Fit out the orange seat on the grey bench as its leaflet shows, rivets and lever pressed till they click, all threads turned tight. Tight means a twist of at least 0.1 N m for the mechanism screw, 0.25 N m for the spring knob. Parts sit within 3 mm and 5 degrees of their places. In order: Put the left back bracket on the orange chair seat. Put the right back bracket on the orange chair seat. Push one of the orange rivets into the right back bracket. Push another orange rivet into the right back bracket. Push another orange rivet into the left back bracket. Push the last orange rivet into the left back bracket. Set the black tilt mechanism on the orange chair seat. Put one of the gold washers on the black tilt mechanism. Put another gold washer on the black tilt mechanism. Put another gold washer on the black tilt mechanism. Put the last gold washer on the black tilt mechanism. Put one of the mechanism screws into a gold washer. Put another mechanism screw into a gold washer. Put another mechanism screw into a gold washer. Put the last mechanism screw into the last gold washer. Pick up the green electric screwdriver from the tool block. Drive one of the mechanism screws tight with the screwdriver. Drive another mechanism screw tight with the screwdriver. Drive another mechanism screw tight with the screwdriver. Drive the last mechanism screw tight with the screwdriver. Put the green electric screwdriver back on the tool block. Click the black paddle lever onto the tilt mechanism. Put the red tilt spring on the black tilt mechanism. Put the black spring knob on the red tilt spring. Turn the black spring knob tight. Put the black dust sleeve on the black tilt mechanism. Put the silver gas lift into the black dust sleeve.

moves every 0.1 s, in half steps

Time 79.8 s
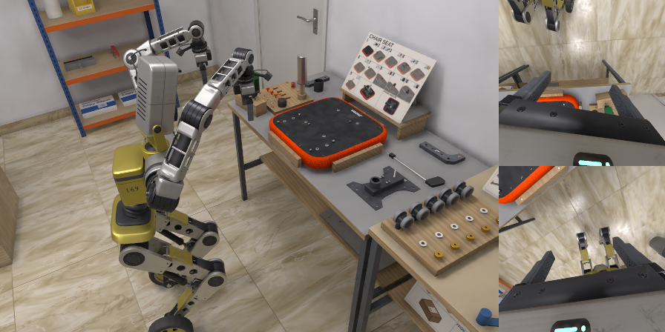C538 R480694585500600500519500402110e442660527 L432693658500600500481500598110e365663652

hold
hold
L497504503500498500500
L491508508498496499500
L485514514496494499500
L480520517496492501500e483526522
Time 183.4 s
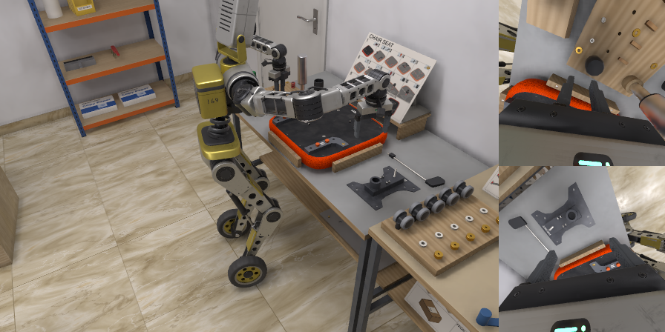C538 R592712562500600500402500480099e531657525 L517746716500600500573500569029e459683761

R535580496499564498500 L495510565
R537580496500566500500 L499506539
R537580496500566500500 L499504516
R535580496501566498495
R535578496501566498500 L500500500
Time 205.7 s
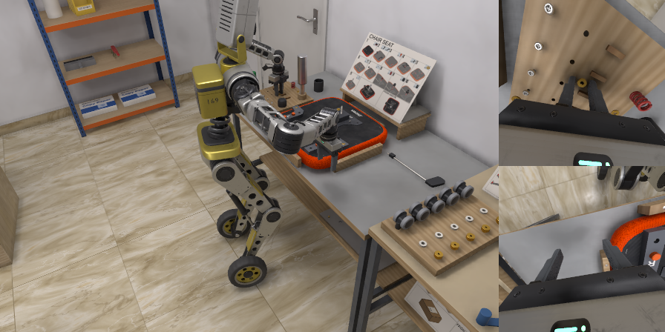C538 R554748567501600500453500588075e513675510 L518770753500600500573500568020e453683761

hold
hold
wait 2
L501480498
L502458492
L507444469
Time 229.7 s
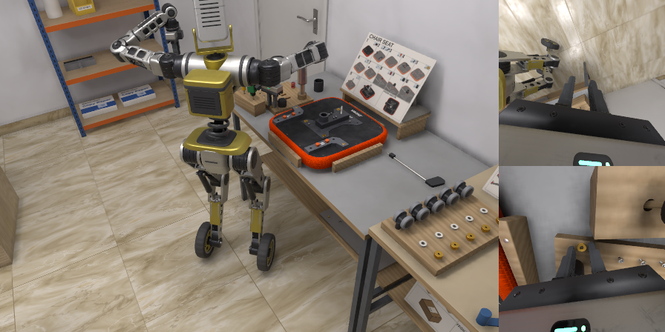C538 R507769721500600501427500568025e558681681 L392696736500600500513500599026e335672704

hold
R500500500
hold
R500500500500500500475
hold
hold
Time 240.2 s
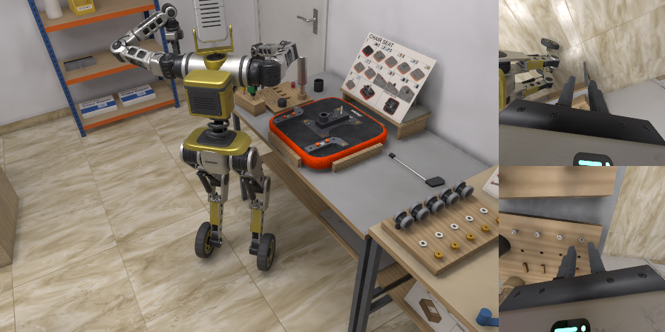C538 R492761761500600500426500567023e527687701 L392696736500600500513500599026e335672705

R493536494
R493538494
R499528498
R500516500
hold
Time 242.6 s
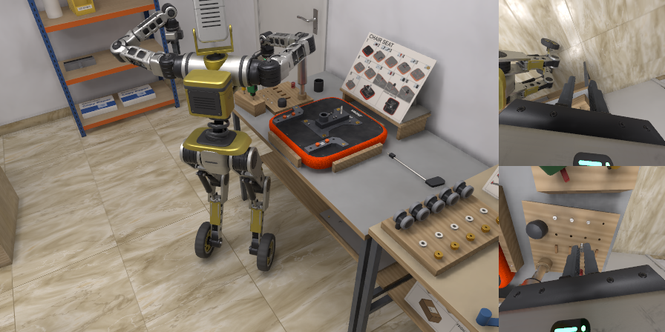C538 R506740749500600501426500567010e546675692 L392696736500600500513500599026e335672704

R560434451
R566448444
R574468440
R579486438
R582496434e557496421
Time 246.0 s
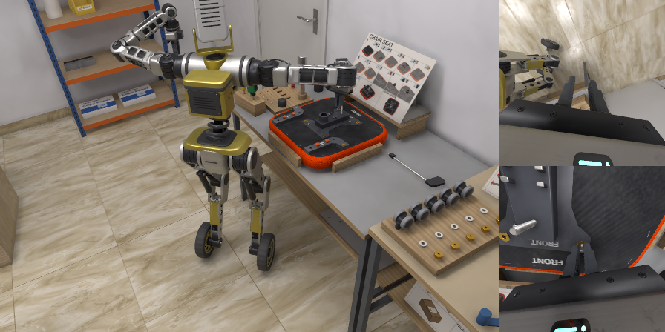C538 R587755685500600500426500567010e576679616 L392696736500600500513500599026e335672704

R500514500
R500508500
hold
hold
R500502500499500502513
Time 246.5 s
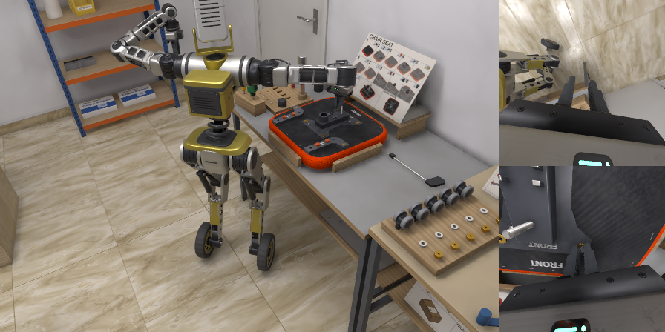C538 R587756684500600500426500567015e576679617 L392696736500600500513500599026e335672704

hold
R500500500500500500500
hold
R500496500
R495482503
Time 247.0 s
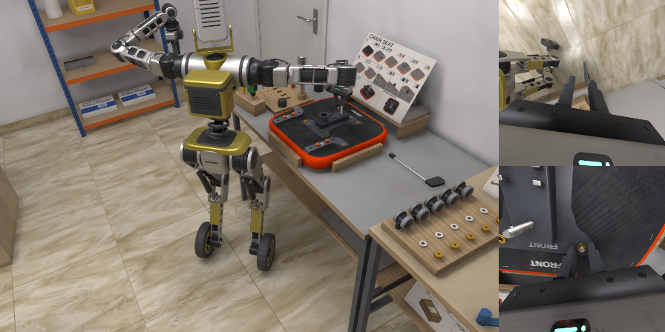C538 R587756684500600500426500567023e576679617 L392696736500600500513500599026e335672704

R488466507
R460464522
R431470536
R416476544e507488540 Le501500498
R414476546
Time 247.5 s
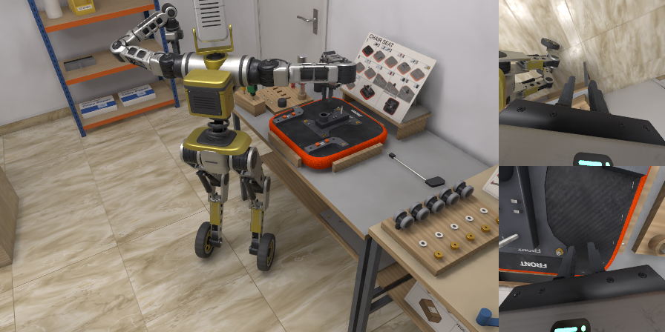C538 R571747693500600500426500567023e577678621 L392696736500600500513500599026e335672705

R413476548
R414478546
R414478546
R414478546e496486570
R414478546e490478578
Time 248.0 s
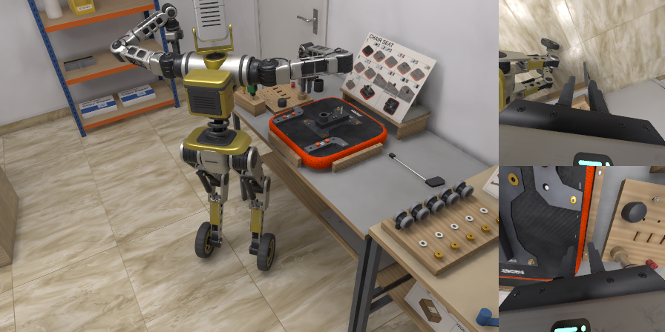C538 R547741705500600500426500567023e577675639 L392696736500600500513500599026e335672704

R414476546e485482581
R414476546e481488580
R414478546e474484582
R414478546
R415480548
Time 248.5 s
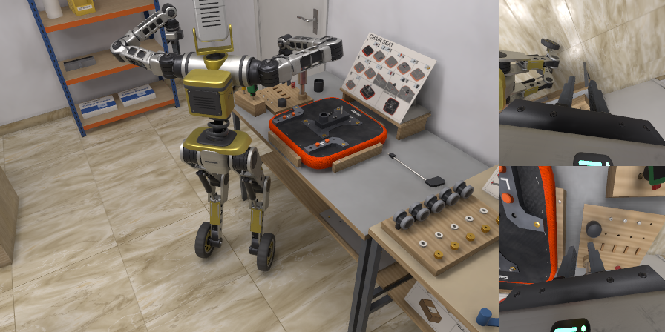C538 R523735718500600500426500567023e571670661 L392696736500600500513500599026e335672705

R418492553
R423510557
R439536559
R454556564
R462568564
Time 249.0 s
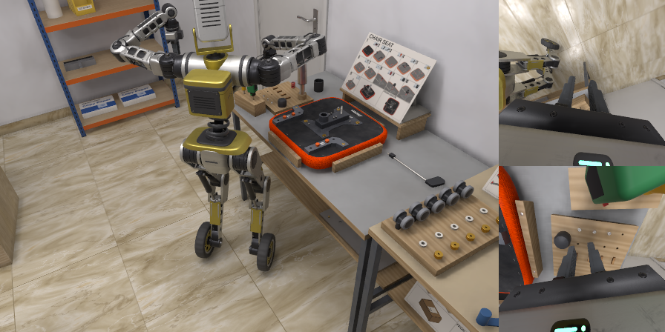C538 R505743734500600499426500567023e557673682 L392696736500600500513500599026e335672705

R465570563
R467570561
R470566560
R475554549
R482538532
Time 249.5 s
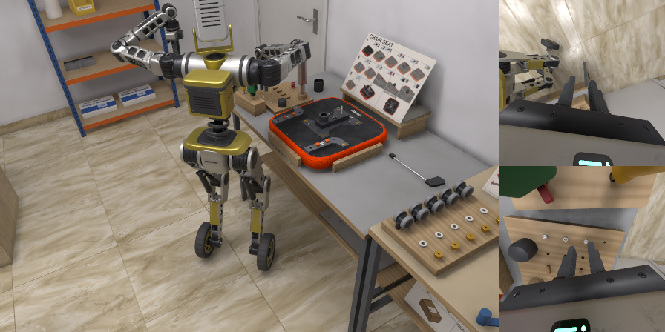C538 R497760749500600499426500567023e541684694 L392696736500600500513500599026e335672705

R493520517
hold
hold
hold
hold
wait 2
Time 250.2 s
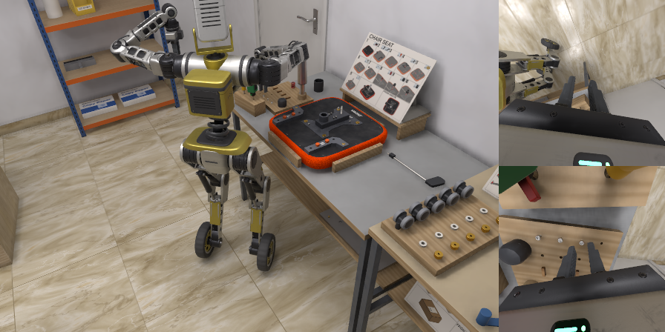C538 R496761750500600500426500567023e539686695 L392696736500600500513500599026e335672705

R499518502501500498497
R501536502501500498495
R500538500
R501528498
R500514500
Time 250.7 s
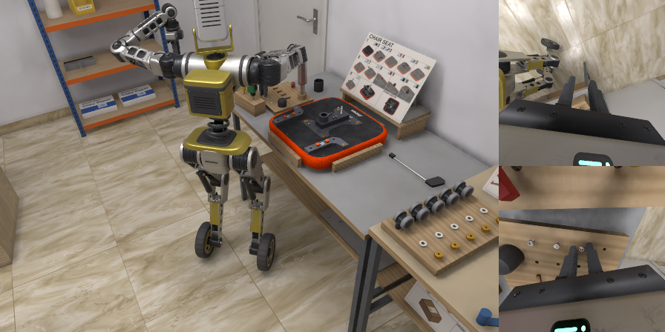C538 R496769750500600500426500567018e537689696 L392696736500600500513500599026e335672705

R500506500
hold
hold
R500498500500500500482
hold
hold
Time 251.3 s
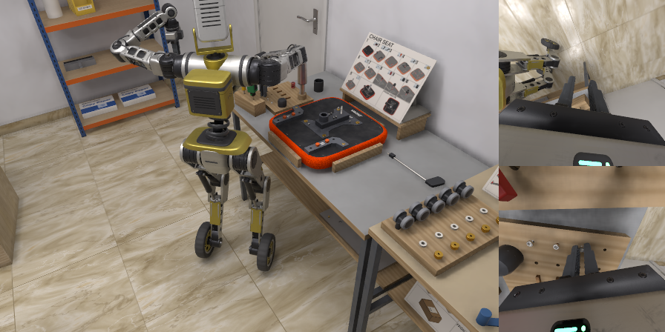C538 R496769750500600500426500567010e537690696 L392696736500600500513500599026e335672705

hold
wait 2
R500482500
R504464495500502500500e513472498
R516452475500512500500
R527450452500524500500
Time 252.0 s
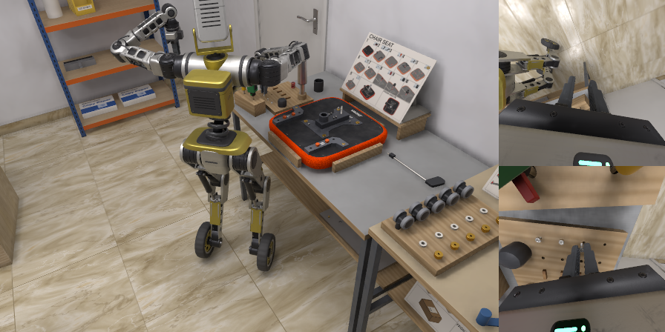C538 R498762748501600501429500570010e541685694 L391696736500600500513500599026e335673705

R536452435500532500500
R540456426498536499500
R543460425498538501500
R543460425498538501500
R541460424498536499500
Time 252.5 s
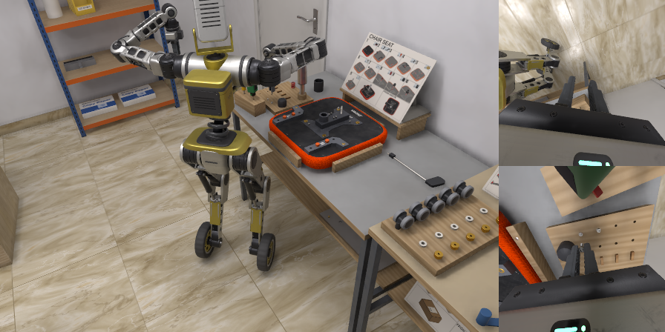C538 R507751731500600501453499588010e559676680 L392696736500600500513500599026e335673705

R541460424498536499500
R543460425498538499500
R543460425498538499500
R540462426498536499500
R539462432498534499500
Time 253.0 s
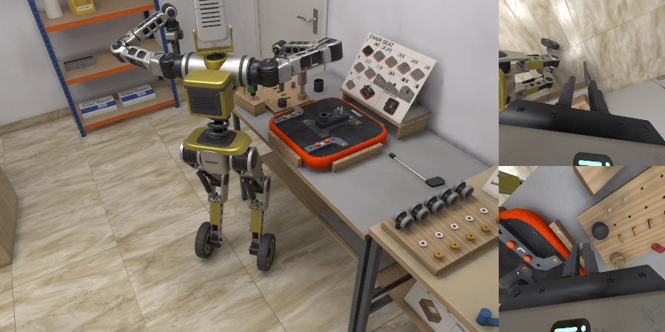C538 R520739708501600500489500599010e572671660 L392696736500600500513500599026e335673705

R530470446500528500500e524488432
R522480461499520502500e512488451
R512490481e505498476
R504498495498502499500e501502496
hold
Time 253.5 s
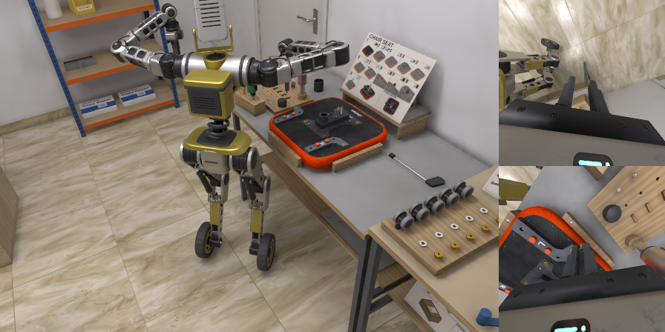C538 R525734700500600500504500600010e575670649 L392696736500600500513500599026e335672705

R500500500
B500500499
B500500490
B500500473
L502500501 B500500456
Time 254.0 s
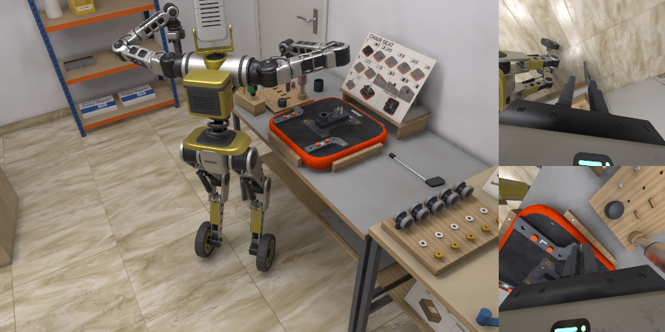C538 R527734697501600500508500600010e575670644 L395696738500600500517500599026e337672709

R502500499 B500500445
L502500501 B500500441
B500500444
B500500453
B500500469
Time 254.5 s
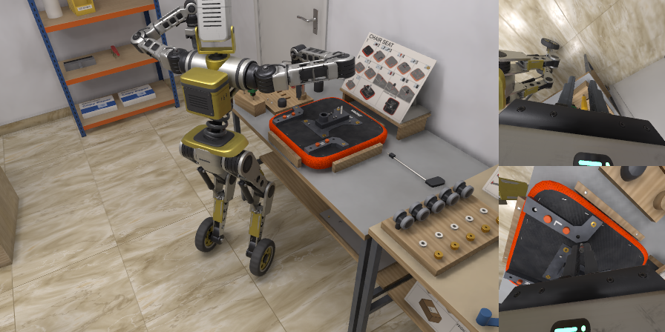C538 R538734679500600500528500596010e574670617 L418696747500600500537500593026e355672730

B500500487
R499500502 L498500499
hold
hold
hold
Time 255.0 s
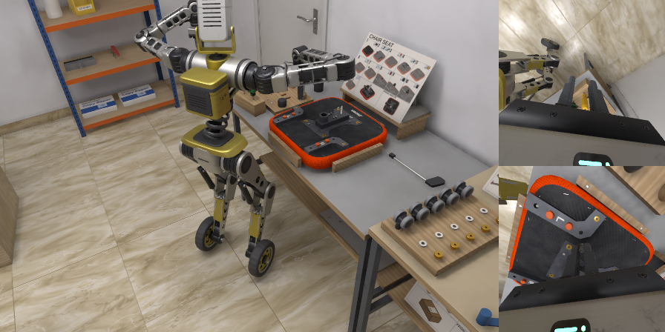C538 R539734677500600500530500595010e574670615 L420696747500600500539500592026e357672732

R504512485
R512528466
R520544445
R523554436
R517550451
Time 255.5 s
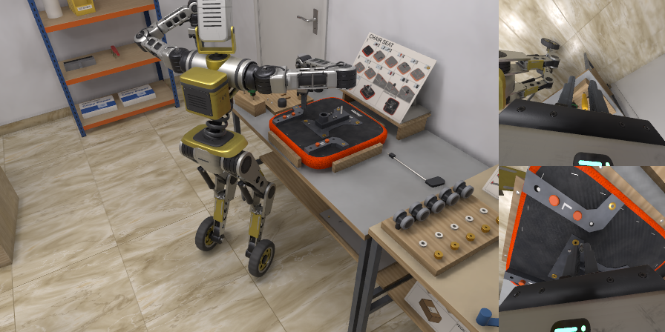C538 R543743666500600500530500595010e573675602 L420696747500600500539500592026e357672732

R508542471
R504524487
hold
R500500500
hold
hold
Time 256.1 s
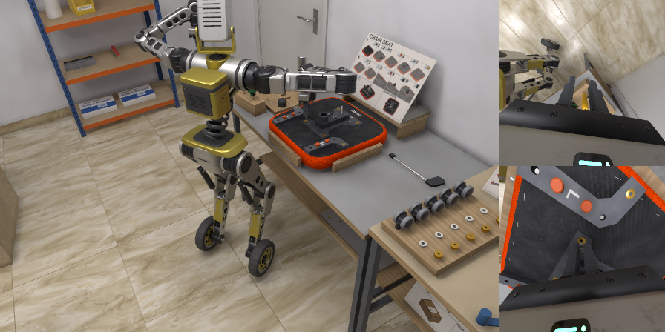C538 R544749662500600500530500595010e572677598 L420696747500600500539500592026e357672732

hold
hold
R502512501
R502524499502500501500
R502524499
R500518500
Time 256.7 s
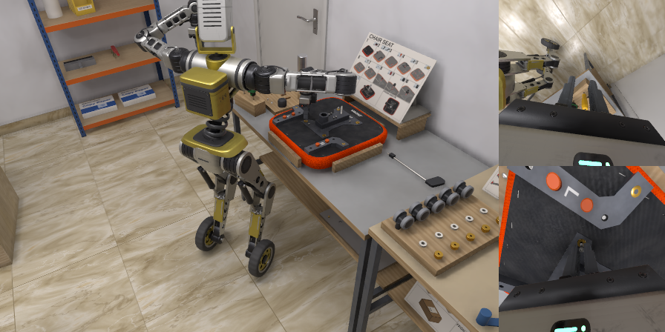C538 R545753662500600500530500595010e572678598 L420696747500600500539500592026e357672732

R500514500
R500514500
R500514500
R500514500
hold
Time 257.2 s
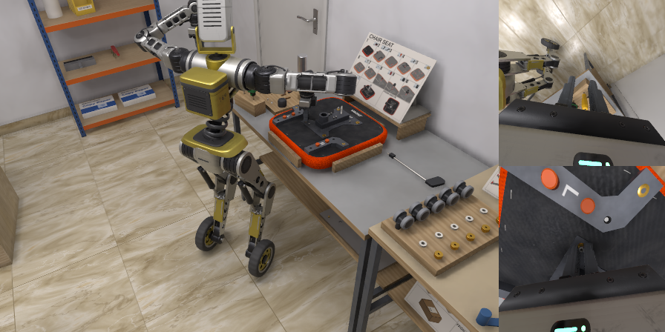C538 R545756662500600500530500595010e573679599 L420696747500600500539500592026e357672732

hold
R500502500500500500513
hold
hold
hold
R500496500
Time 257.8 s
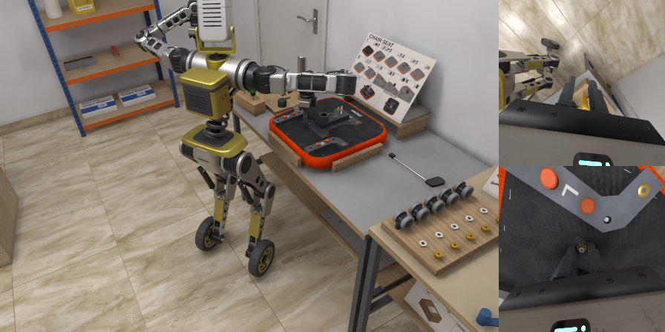C538 R545757662500600500530500595023e573679599 L420696747500600500539500592026e357672732

R501480502
R501462511
R500448535500498500500e506478529 Le502500501
R499442560500496500500
R501440575500494500500
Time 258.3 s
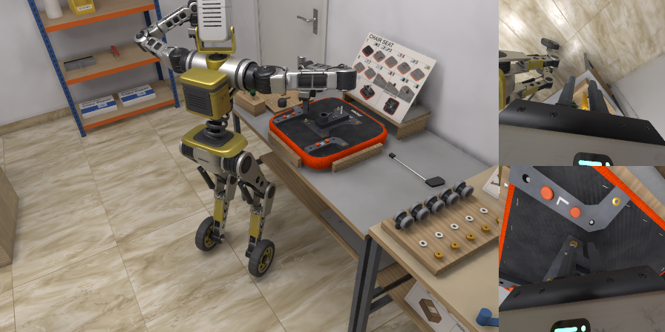C538 R545746670500600501529499596023e574675605 L420696747500600500539500592026e357672732

R500440579
R492448583500496500500
R482464584500494500500
R466494582500494500500
R450520577500496500500e481498601
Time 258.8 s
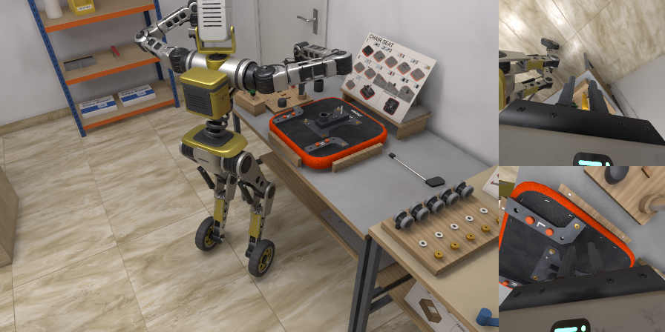C538 R540735692500600500524500597023e573670628 L420696747500600500539500592026e357672732

R445534574500496500500e476504597
R444538571500494500500
R442540570
R440540568502496501500
R442540569502494501500
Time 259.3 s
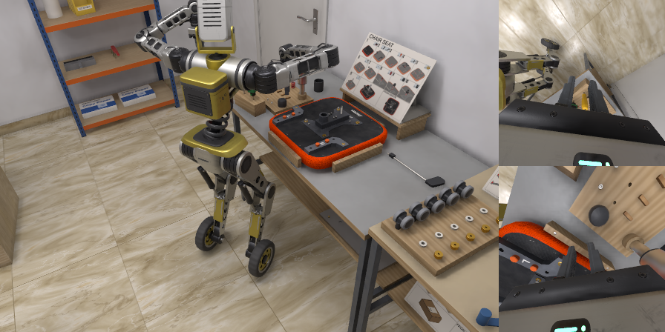C538 R524745712500600499520501598023e564674654 L420696747500600500539500592026e357672732

R442540569
R442540570502496499500
R442540570502494499500
R444538569500494500500
R448536564500496500500
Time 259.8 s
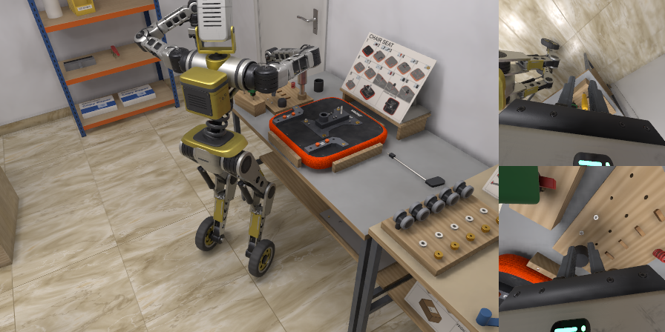C538 R508756731500600499515501599023e547682673 L420696747500600500539500592026e357672732

R458530552
R470522537502498501500
R486510519502498501500
R496502505
hold
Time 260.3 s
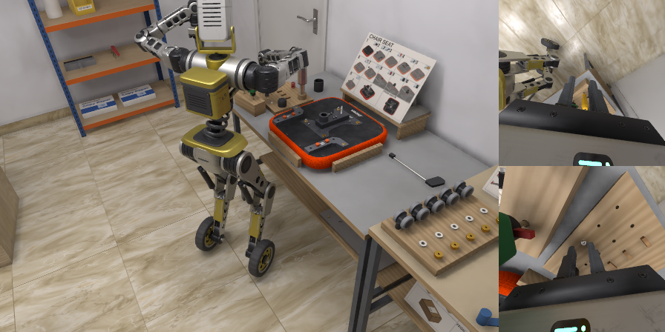C538 R501761739500600500513500599023e537687680 L420696747500600500539500592026e357672732

R502500501
hold
hold
hold
R501518502501500498497
R502536507501500498495
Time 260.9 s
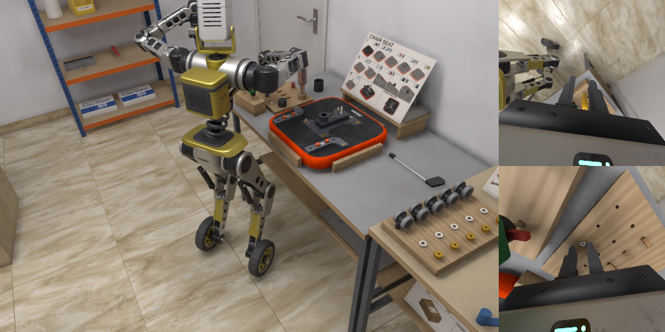C538 R501764740500600500513500599018e537687680 L420696747500600500539500592026e357672732

R501538504
R499528502
R500514500
R502504501
hold
R500500500
